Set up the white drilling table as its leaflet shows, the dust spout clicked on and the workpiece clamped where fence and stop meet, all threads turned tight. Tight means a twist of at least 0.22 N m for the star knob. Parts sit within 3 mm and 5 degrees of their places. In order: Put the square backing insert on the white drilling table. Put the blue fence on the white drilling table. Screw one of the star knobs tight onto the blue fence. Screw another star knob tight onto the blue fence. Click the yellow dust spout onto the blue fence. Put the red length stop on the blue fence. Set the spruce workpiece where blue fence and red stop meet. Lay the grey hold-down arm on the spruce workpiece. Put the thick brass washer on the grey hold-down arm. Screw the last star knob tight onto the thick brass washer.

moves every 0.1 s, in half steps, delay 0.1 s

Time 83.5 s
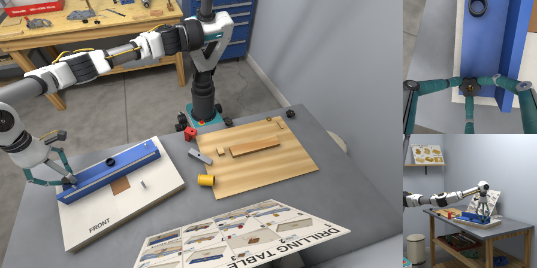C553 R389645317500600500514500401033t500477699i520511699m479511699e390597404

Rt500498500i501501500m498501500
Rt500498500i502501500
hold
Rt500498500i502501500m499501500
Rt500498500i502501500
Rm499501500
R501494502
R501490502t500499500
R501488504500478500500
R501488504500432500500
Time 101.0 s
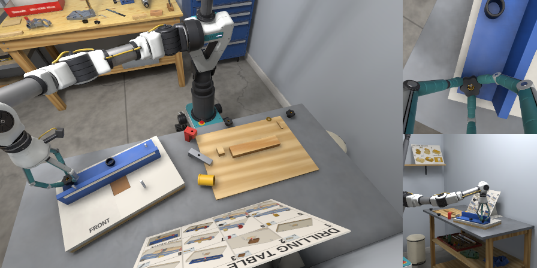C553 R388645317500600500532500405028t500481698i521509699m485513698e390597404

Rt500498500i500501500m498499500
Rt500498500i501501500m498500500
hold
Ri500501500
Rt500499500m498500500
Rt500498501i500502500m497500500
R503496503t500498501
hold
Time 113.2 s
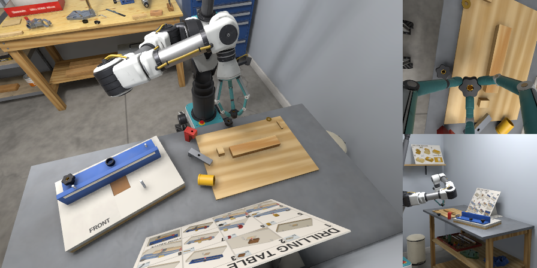C553 R527633380519595474496475403029t500479698i518511699m482510699e431589379

R354498457496480522500
R354496457498480521500e382520566
R356496455502478522500e389518570
R356496455506478521500
R355496453512478519500
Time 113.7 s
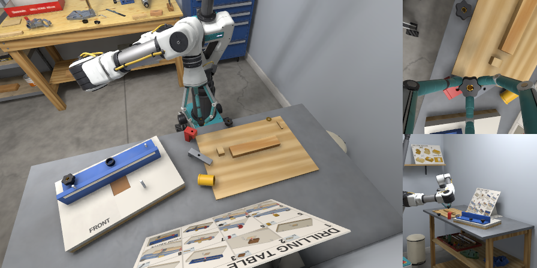C553 R492633369508596474517473405029t500479698i518511699m482510699e401594394

R355496453516478518500
R354498451521478515500
R357502452522478512500
R366514456524480510500
R381524462523482506500
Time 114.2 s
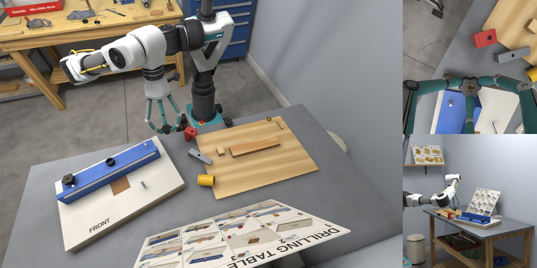C553 R461634360501599488534489407029t500479698i518511699m482510699e388599407

R411528472518488503500
R440526480511492503500
R468516491
R487508498502500501500
hold
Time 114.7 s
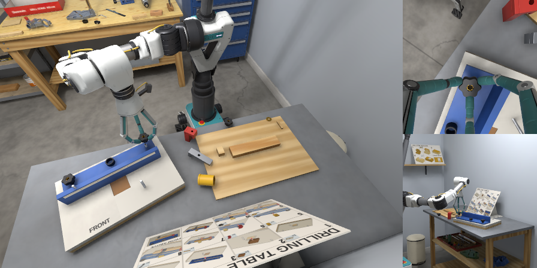C553 R445639355500600499541499409029t500479698i518511699m482510699e384601411

hold
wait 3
R503496503
hold
hold
Rt500511497i485493496m516492495
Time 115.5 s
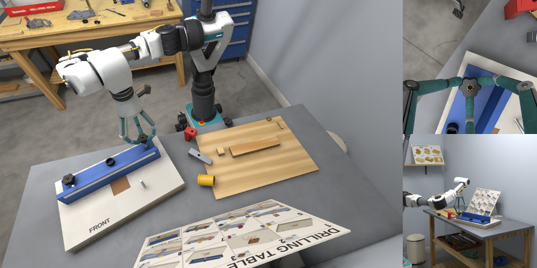C553 R445640355500600499540500409029t500479698i518511699m482510699e384601411

R502496501
hold
hold
R501496502500498500500
R501496502498494501500
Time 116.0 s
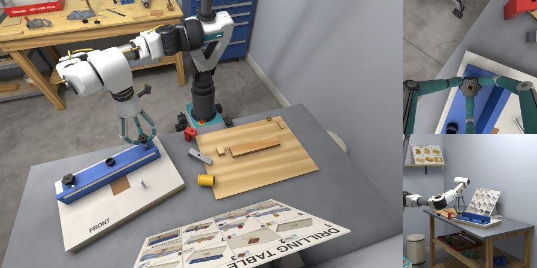C553 R445639355500600499540500409029t500480698i518511699m482511699e385601410

R502498499498488501500
R503498497498484501500
R503500497499482498500
R503500497499482498500
R503498497499484498500
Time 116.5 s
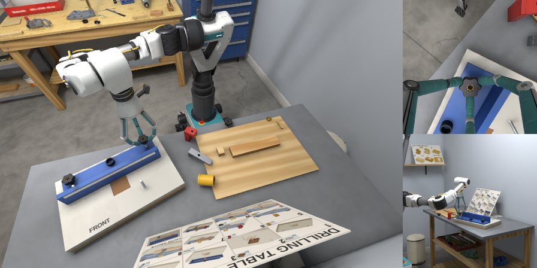C553 R446640354500600499550499413029t500480698i518511699m482511699e385601410

hold
R504498499500494500500
R502498501
hold
hold
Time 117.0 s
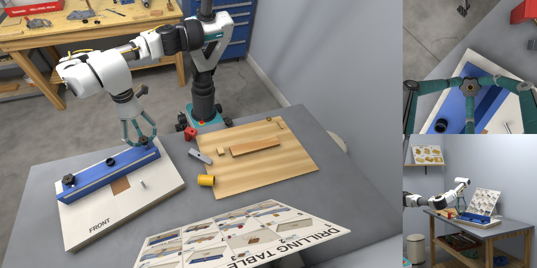C553 R446640353501600499554499416029t500480698i518511699m482511699e385601410

hold
R499500504498502501500
R499506504498504501500
R499510504
R501512504
R501512504
R501512504
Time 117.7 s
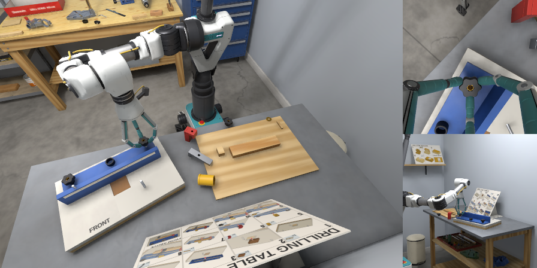C553 R446642353501600498553498415029t500480698i518511699m482511699e384602411

R501512504i484491494
R501510502
R501510502
R501508502t500510497i485492495
R501496502
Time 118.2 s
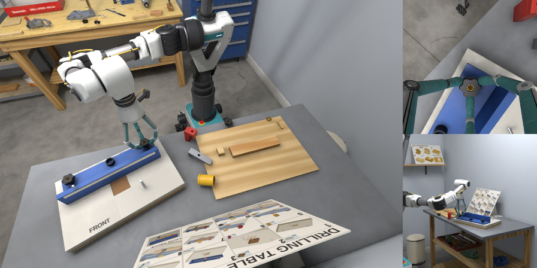C553 R446644353501600498553498415028t500480698i518511699m482511699e384602412

R501496502
hold
hold
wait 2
R501498504500548500500
R501498504499594498500
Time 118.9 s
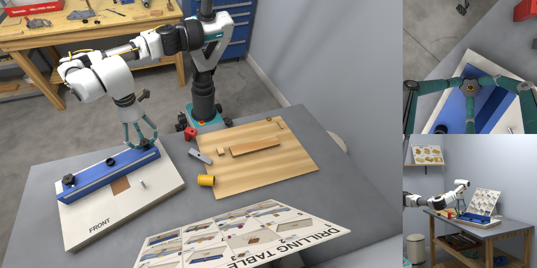C553 R446644353501600498552498414028t500480698i519511699m483511699e384602411

R501498504499630498500
R503498503500640500500
R503498503500644500500
R502498501498646501500
R502498501498648501500i483493495m514490495e505496494
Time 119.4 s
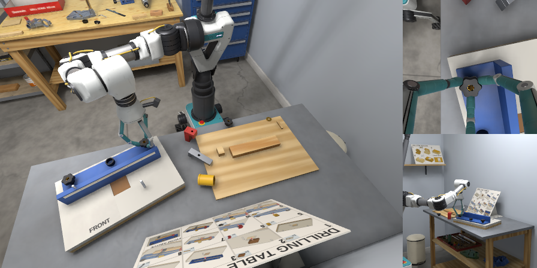C553 R446644354499600498464498407029t500480698i519511699m483511699e384603411

R502498501498648501500
R502498501500648500500
R501498502500648500500
R501498502500646500500
R501498502498646501500
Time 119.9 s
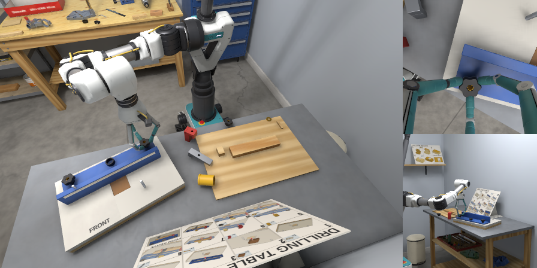C553 R446644353498600500401498486028t500480698i518511699m483510699e385603409

R500498500498646501500e500496500
R500498500498648501500
R500498500500648500500
R500498500500648500500
R501498502500646500500
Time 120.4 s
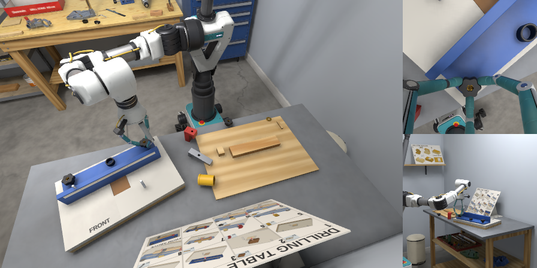C553 R446644353498600501431498573028t500479698i518511699m482510699e385602409

R499498502498646501500m516492495
R499498502498646501500
R499498502500648500500
R499498502500648500500e495496506
R499498502500648500500
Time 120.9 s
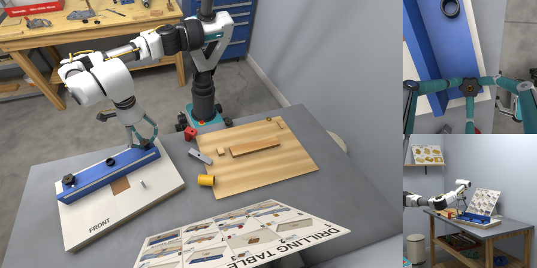C553 R446645353500600502529498596029t500480698i518511699m482511699e385603410

R499498504500646500500
R499498504500646500500
R499498504500646500500
R499498504500648500500
R501498504500648500500
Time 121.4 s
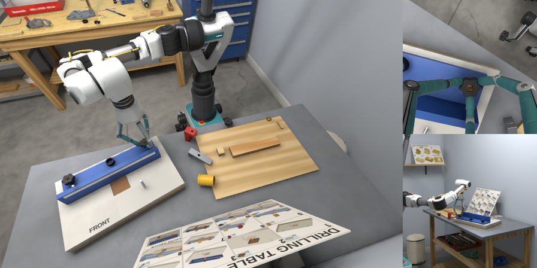C553 R446645353502600500598498522029t500480698i518512699m482511699e384603411

R501498504500640500500
R501498504500600500500e499496502
hold
R501498502500522500500
hold
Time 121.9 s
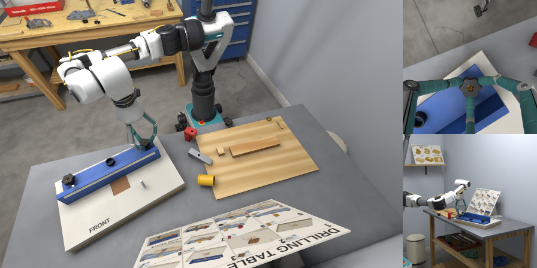C553 R446645353502600499581498441029t500480698i518512699m482511699e383602412

hold
Rt500509498m516491494
hold
R501496502t500504499i492496497m508495497
R503494503501500504500t500500499i499500500m500500501
R503490503t500499500i500501500m499501500
R503486503t500499500i501501500m499501500
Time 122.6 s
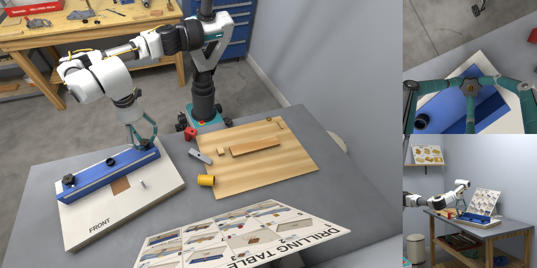C553 R445645353501600499579498439030t500479698i519512699m482512700e384602412

R503486503501474502500t500498500i501501500m498501500
R502488501501426502500t500497500i502501500m498501500
R502492501501384502500t500498500
R501494502500360500500t500499501m497501500
R501496504500354500500t500498501i501500500
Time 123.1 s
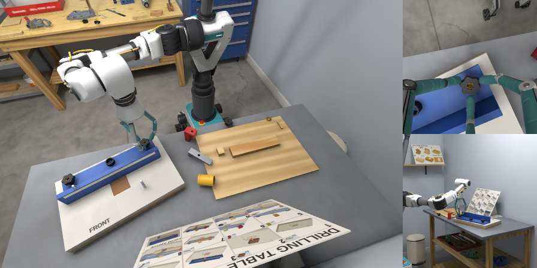C553 R446643353500600500598500478037t500476698i522514699m479513700e385602410

R501496504500350500500e500498500
R501498504501350502500
R501496502500348500500t500499500i501500500
R501496504500348500500
R501498502500348500500
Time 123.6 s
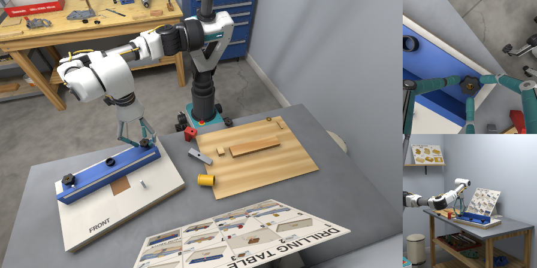C553 R446643353500600500566500575040t500474699i523514700m477514700e385602410

R501498504500348500500
R502498501500348500500e500498500
R502496501500348500500
R502496501500348500500m500499500
R501496504500348500500
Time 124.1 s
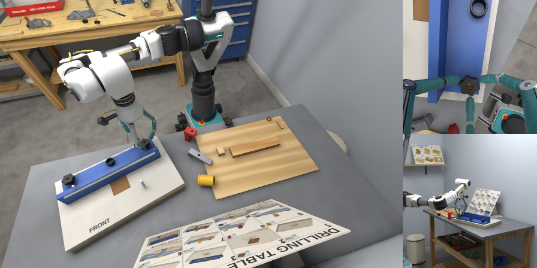C553 R446643353500600500463500593041t500473699i523514700m477514700e385602410

R501498504500350500500
R501498504500350500500
R501498504500348500500e495498506
R501496502500348500500
R501496502500348500500
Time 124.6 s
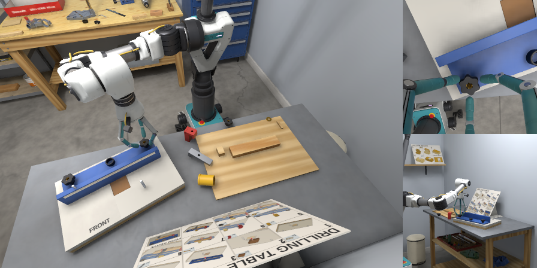C553 R446643353500600500401500510041t500473699i523514700m477513700e385602410

R501496502500348500500
R502498501500348500500
R501498504500348500500
R501502504500350500500
R501504504500376500500t500504500i496497500m505497500
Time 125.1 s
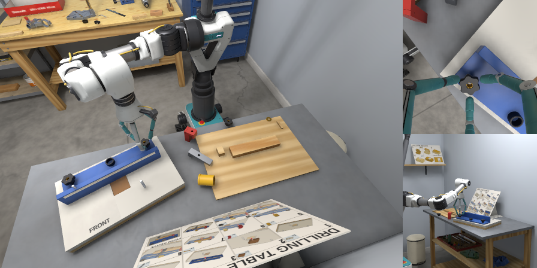C553 R446643353500600500445500416041t500473699i523514700m477513700e385603410

R501508502500422500500
Rt500504500i496497500m505497500
Rt500501500i499499499m502499499
R501500504500522500500t500504499i494497498m507497498e499494502
R501500504500570500500t500508497i488493496m511494496
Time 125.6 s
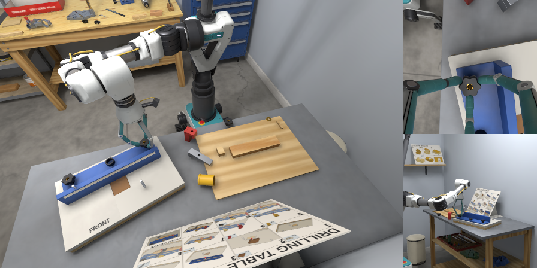C553 R446644353500600500487500401032t500477699i520511700m481510700e385603410

R503498503500614500500
R502498501500638500500i488495497m509493497
R502498501500648500500
R501498502498650501500m510493497
R501498502498652501500
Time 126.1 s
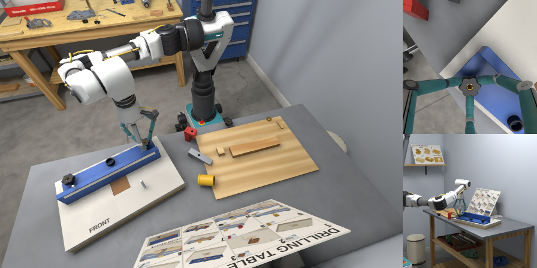C553 R446644353500600500417500444029t500478698i519510699m482510699e385603410

R501498502498652501500e497498503
R501498502500652500500
R501498502500652500500t500509498i489495497m512494496
R501498502499650498500t500510498i487494496m514493495
R501498502498650501500t500511497i486493495m515492494
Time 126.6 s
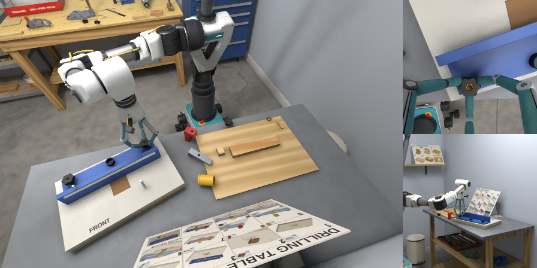C553 R446644353500600500412500547029t500478698i518510699m482509699e385603410

R501498502498652501500
R501498502500652500500e499496502
R501498502500652500500m516491495
R499498502500652500500
R501498502498652501500
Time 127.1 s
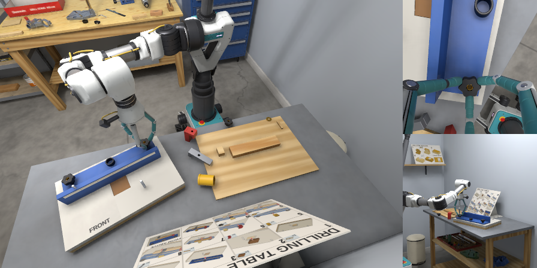C553 R446644353500600500490500599029t500479698i518511699m482510699e385602410

R499498502498652501500
R499498502500650500500
R499498502500650500500
R501498502500652500500e497496503
R501498504500652500500i487491496
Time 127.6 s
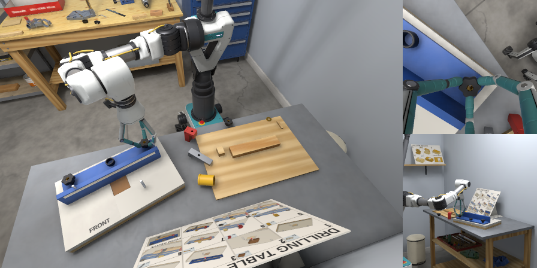C553 R446645353500600500589500546029t500479698i518511699m482510699e385602410

R499498504500652500500
R499498504500650500500
R499498504500624500500
R501498504500580500500i485491495
hold
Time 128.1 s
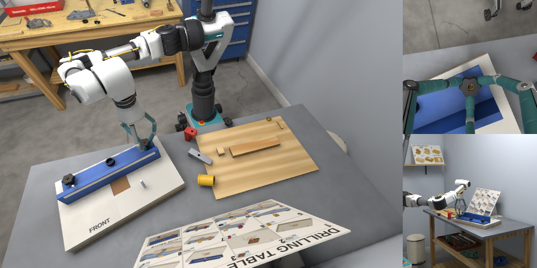C553 R446645353500600500586500449029t500479698i519511699m483511699e384602411

hold
hold
hold
R501496504t500507498i488494496m511492496
Rt500502500i496498499m504497499
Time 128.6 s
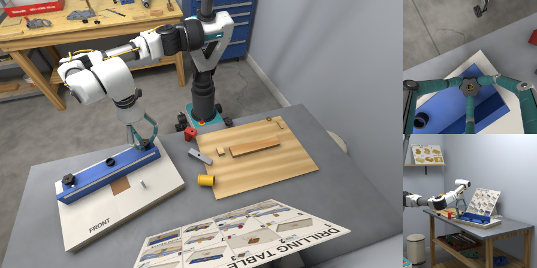C553 R446645353500600500580500441029t500479698i519511699m483510699e384602411

R501490504t500499500i501500500m500501500
R501486504500492500500t500499500i501500500m499501500
R501486504500452500500t500498500i502500500m499501500
R501488504500404500500t500498500i502501500m499500500
R501494502501370502500m499500500
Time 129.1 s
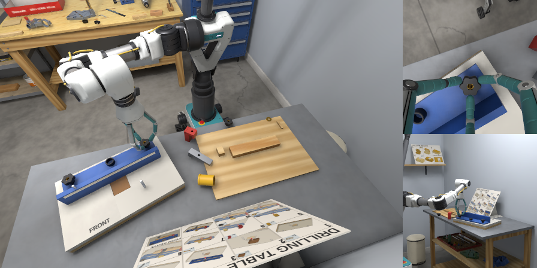C553 R446643353500600500588500453034t500477698i521512699m480512700e385602410

R501496502501356502500
R502498501500352500500m500501499e500496500
R503498503500350500500
R501496504500348500500
R501496504500348500500t500499500m498501500
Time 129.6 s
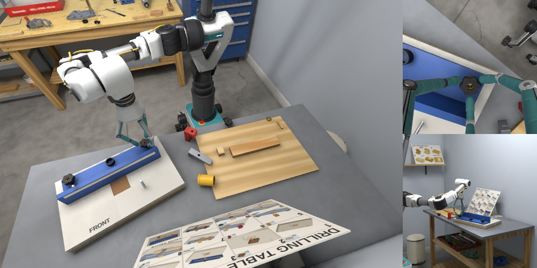C553 R446643353500600500580500561037t500476698i522513699m479513699e385602410

R501498502500348500500t500498501i501501500m498501501
R501498502500348500500
R501496504500348500500
R501496504500348500500e500498500
R503496503500348500500t500499500
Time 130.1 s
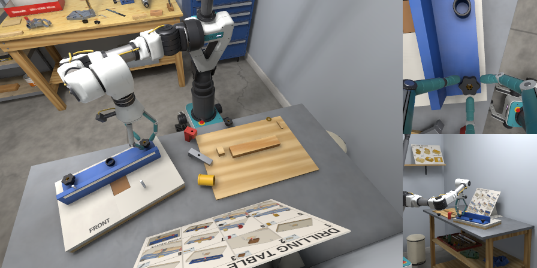C553 R446643353500600500493500600040t500474699i523514699m477514700e385602410

R502498501500348500500
R501498502500348500500
R501498502500348500500
R501496504500350500500
R501496504500350500500e495500506
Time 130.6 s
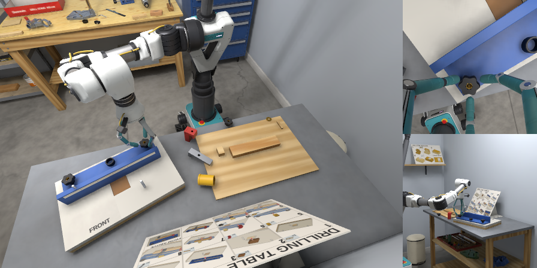C553 R446643353500600500405500530041t500473699i523514699m477514700e385603410

R501496504500348500500
R501498502500348500500
R501498502500348500500
R502498501500348500500
R501500502500348500500e499498502
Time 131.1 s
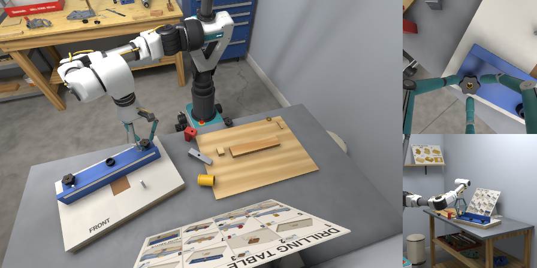C553 R446643353500600500422499437041t500473699i523514699m477514700e385602410

R501502504500356500500t500503500i498499500m503498500
R501506504500398500500t500505500i496498500m504497500
R501506504500444500500t500505500i496498500m504497500
R502506501t500505500i496498500m504498500
R502502501500502500500t500501499i498498499m503498499
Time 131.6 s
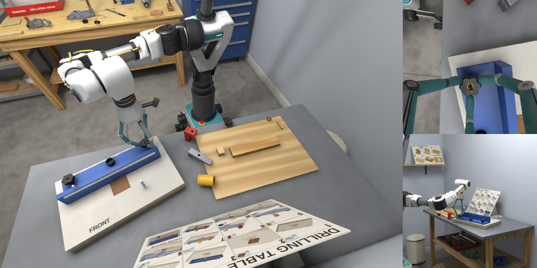C553 R446644353500600500488500401032t500478700i520512700m481511700e384603411

R501500502500546500500t500505498i493495497m508496497
R501498502500594500500t500508497i489494496m511494496
R502498501500630500500i489495497
R502498501500644500500m509493497
R501498502500650500500t500508498
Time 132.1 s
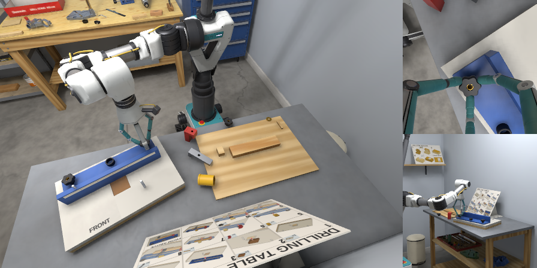C553 R446645353500600500432500426029t500479699i519510699m482510699e385603410

R501498502500650500500e500496500
R501498502498652501500
R501498502498652501500t500509498i489495497m511493497
R501498502498652501500t500511497i488494496m513493495
R501498502500652500500t500512497i486493496m515492495
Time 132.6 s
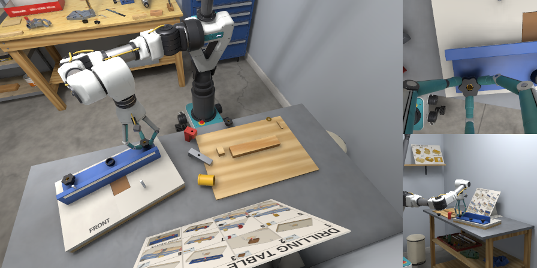C553 R446645353500600500401500515029t500479699i518511699m482510699e384603410

R501498502500652500500
R501498502500652500500e500496500
R501498502498650501500m515491495
R499498502498650501500
R499498502500650500500
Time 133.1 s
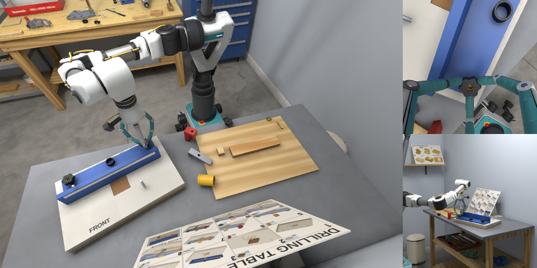C553 R446645353500600500477500597029t500479699i518511699m482510699e384602410

R499498502500652500500
R499498502500652500500
R499498504500652500500
R499498504500652500500e499496502
R501498504500652500500
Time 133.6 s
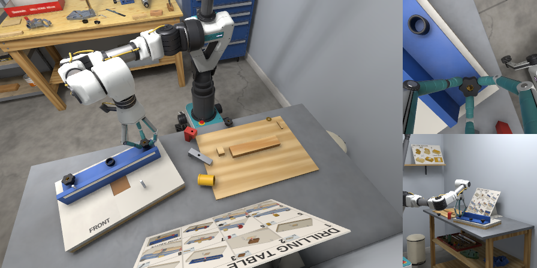C553 R446645353500600500568500573029t500480699i518511699m482510699e384603410

R501498504500652500500
R501498504500650500500
R501498504500650500500
R501498504500642500500
R501498504500604500500
